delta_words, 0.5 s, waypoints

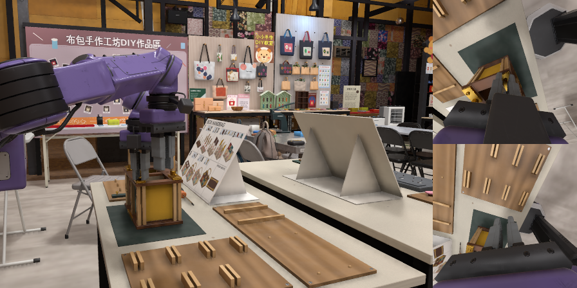R -117 154 792, 0 100 0, -63 0 -77, 15. L -204 217 957, 1 100 -1, -98 1 21, 15. Base. Camera 363, 0 14 99, 100 0 0

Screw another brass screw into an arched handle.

R right 0 L left 6 up 90 away 17 ccw 4 B500500500
